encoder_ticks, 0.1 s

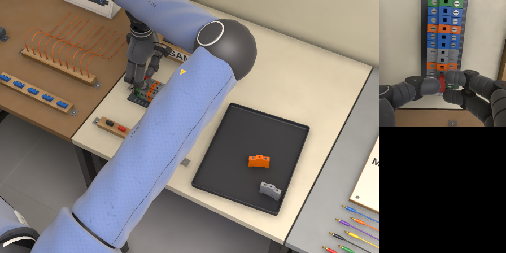R joints 112 -2 -110 90 -70 24 -14, 702 214 894, -3 -2 -100, -96 -28 4, 3, tips 0 -15 158, 15 11 160, -15 11 160. Torso joints 572. Base. Camera 27 -706 2181, 40 44 -80, 72 -69 -2
3324,2025,792,3075,1252,2319,1885,3,0,-15,158,15,11,160,-15,11,160,572,0,0,2048

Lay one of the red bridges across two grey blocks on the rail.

3320,2020,791,3064,1244,2329,1894,0,0,-10,155,15,6,158,-15,6,158,572,0,0,2048
